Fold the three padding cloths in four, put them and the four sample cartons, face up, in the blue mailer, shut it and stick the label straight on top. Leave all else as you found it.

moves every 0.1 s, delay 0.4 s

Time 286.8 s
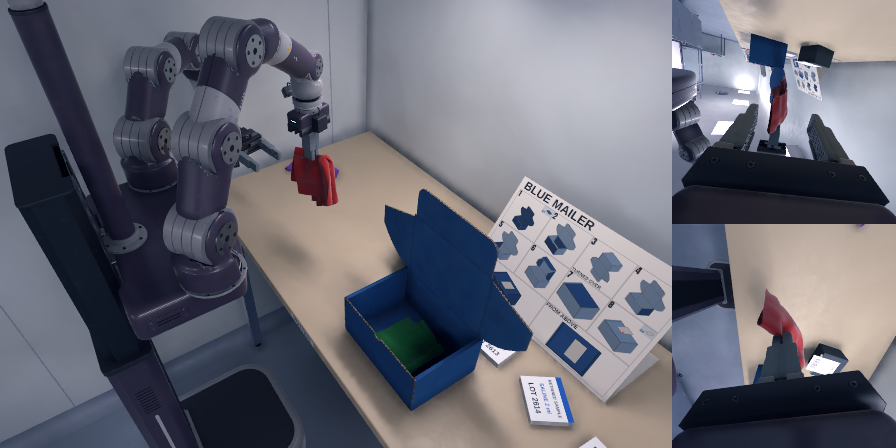C540 R477663508500600500567500574002e452573453 L444687539573514434567500574070e396614556

L507496487501495501460
L511494481501492502468
L514492476501490502500
L515492474501490502500
L515492474501490502500
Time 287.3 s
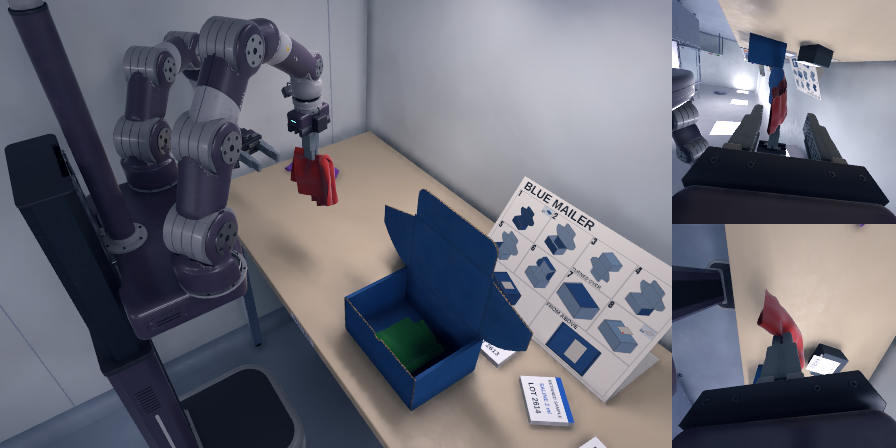C540 R477663508500600500567500574002e452573453 L445686537575514435565500576042e396614555

L515492474501489502500
L514493475501490502500
L511494479501492501500
L508495485501494501500
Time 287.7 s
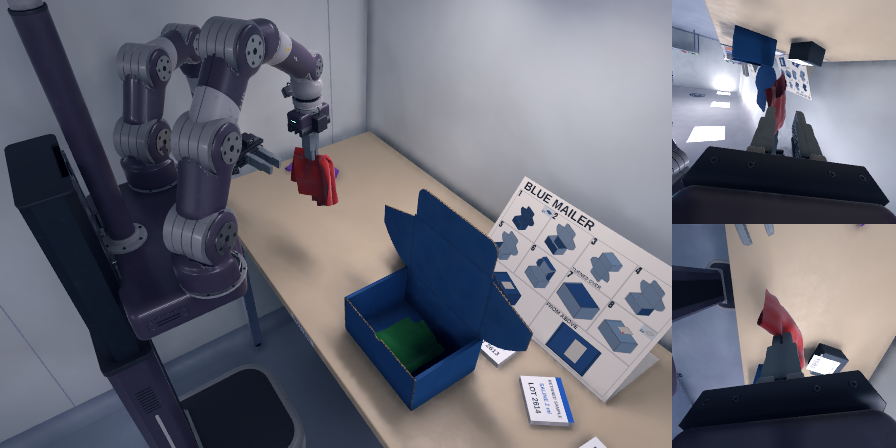C540 R477663508500600500567500574002e452573453 L451684527583517447554501584026e399607549

L504497492
L500499497500499500500
L499499499
hold
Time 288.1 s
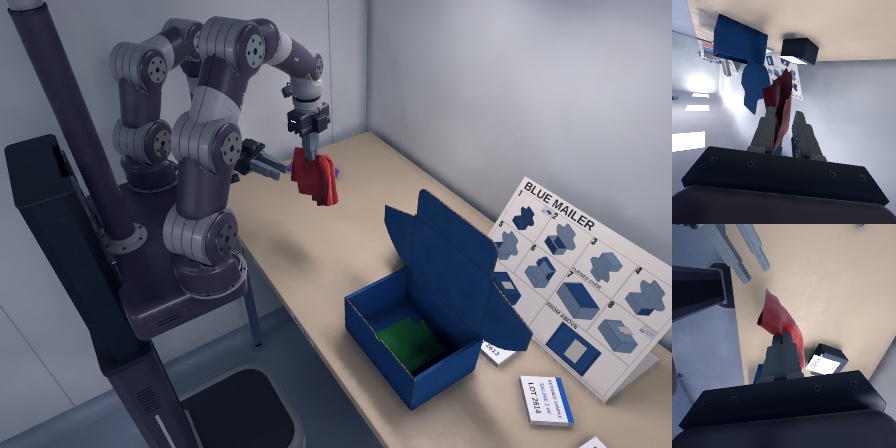C540 R477663508500600500567500574002e452573453 L456681518589520458542500591026e403601541

hold
hold
hold
hold
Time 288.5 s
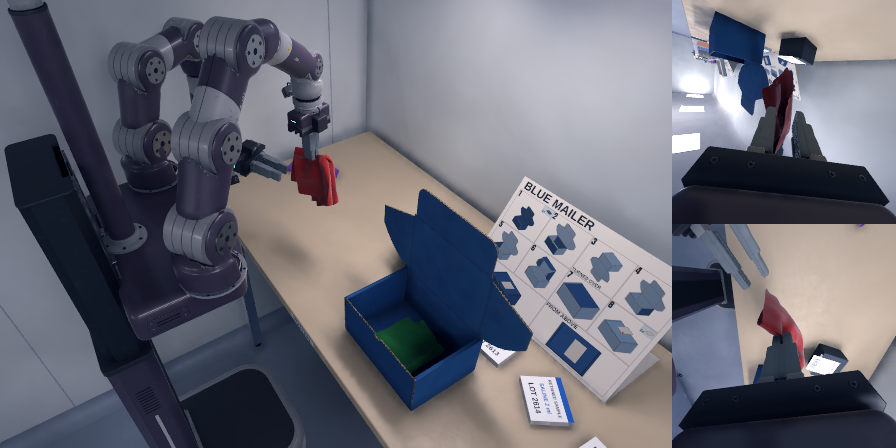C540 R477663508500600500567500574002e452573453 L457681517590521461539500592026e404601539

hold
L505500496501500500496
L511502493
L517504490
L520504488
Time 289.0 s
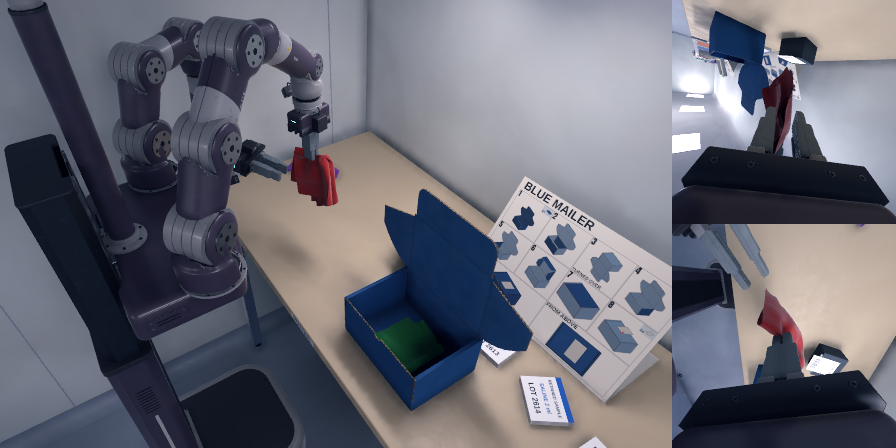C540 R477663508500600500567500574002e452573453 L457681516590521461540500592026e404600539

L517504489
L511503492
L505501495
hold
